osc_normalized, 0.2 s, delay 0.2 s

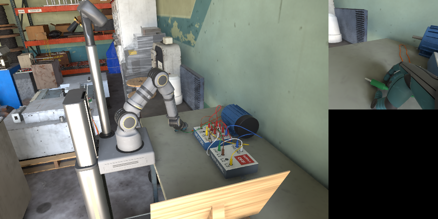R 409 245 -1, -15 55 -82, 97 26 0, 18, tips 14 18 90, 14 60 91, 5 37 62. Base. Camera 39 -1062 764, 18 89 -41, 97 -23 -6

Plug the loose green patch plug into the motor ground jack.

[0.000, 0.000, 0.000, 0.000, 0.000, 0.000, 0.72, 0.000, 0.000, 0.000, 0.004, -0.012, -0.005, 0.000, 0.000, 0.000, 0.000, 0.000, 0.000]
